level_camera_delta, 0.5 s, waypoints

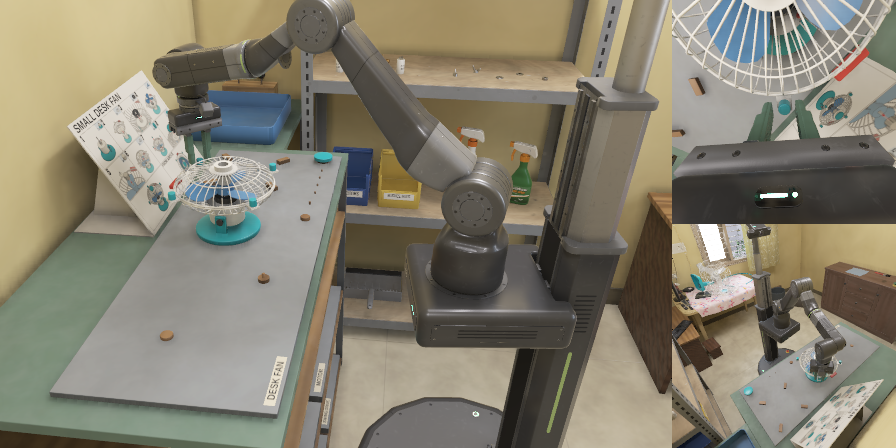R -316 579 1291, 0 100 0, -80 0 -60, 28. Base. Camera 1578, 1 51 86, 100 -1 0

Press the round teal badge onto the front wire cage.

R524474524 B500500500
